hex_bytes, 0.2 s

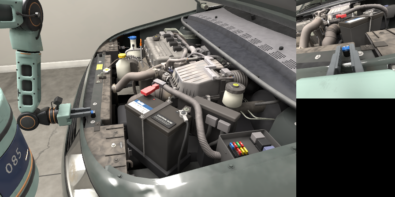R -234 490 688, 97 4 24, 24 0 -97, 18. Camera 1240, -1 53 84, 100 2 0

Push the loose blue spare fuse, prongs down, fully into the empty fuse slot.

8287FE7FD8017E8802D59
